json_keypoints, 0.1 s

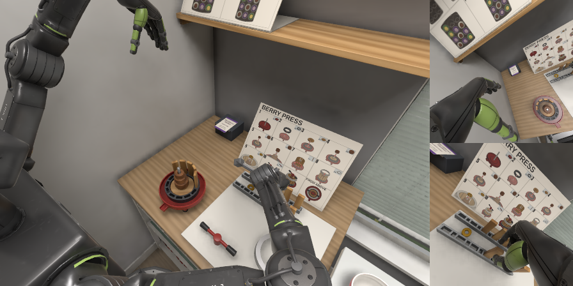R 580 -306 975, 0 0 -100, 99 -11 0, 14, tips 15 26 125, 15 67 125, 6 43 74, -10 40 66, -21 39 59. L 500 92 1440, -22 -3 -97, -97 -9 22, 96, tips 15 12 123, 21 -106 124, 4 -106 125, -13 -107 122, -28 -104 102. Base. Camera 107 -417 1651, 58 43 -69, 58 -81 -2
{"right": {"points": [580.1, -306.3, 1095.3, 563.2, -304.5, 975.3, 597.1, -308.1, 975.3], "thumb": [15.0, 26.4, 124.6], "index": [15.2, 67.4, 125.1], "middle": [6.1, 43.4, 74.2], "ring": [-9.8, 40.5, 65.6], "little": [-21.5, 38.6, 59.2]}, "left": {"points": [526.3, 95.7, 1556.4, 443.3, 87.1, 1452.6, 555.9, 97.0, 1426.5], "thumb": [15.1, 12.0, 123.1], "index": [21.1, -105.6, 124.2], "middle": [4.0, -106.2, 125.3], "ring": [-12.5, -106.9, 121.5], "little": [-28.1, -104.4, 102.2]}, "base": [0.0, 0.0, 0.000]}

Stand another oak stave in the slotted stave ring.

{"right": {"points": [580.2, -306.6, 1082.8, 563.8, -304.9, 962.8, 597.3, -308.5, 962.9], "thumb": [15.1, 26.9, 124.1], "index": [15.0, 67.0, 125.0], "middle": [5.7, 43.0, 74.1], "ring": [-9.8, 40.6, 65.7], "little": [-21.3, 38.6, 59.2]}, "left": {"points": [526.3, 95.9, 1556.4, 443.2, 87.1, 1452.6, 555.8, 97.0, 1426.5]}, "base": [0.0, -0.1, 0.000]}
